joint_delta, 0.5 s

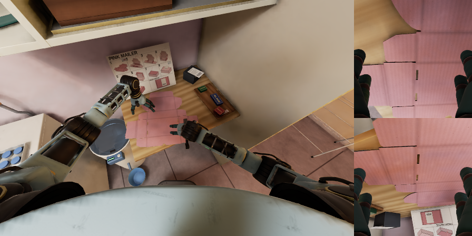R joints 20 23 -61 110 5 -79 -31, 431 -31 947, 49 10 -86, -12 99 5, 112, tips 19 -66 131, 19 66 131, -19 66 131, -19 -66 131. L joints 48 22 -47 56 49 -85 117, 572 220 938, 1 -5 -100, 12 -99 5, 112, tips 19 66 131, 19 -66 131, -19 -66 131, -19 66 131. Torso joints 871. Base. Head 0 58. Camera 123 1 1556, 53 0 -85, 0 -100 0

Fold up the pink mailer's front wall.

R491493489450484549507500t500500500i500500500m500500500r500500500 L503464488416484550475500i500500500m500500500r500500500 B500500500 E499500
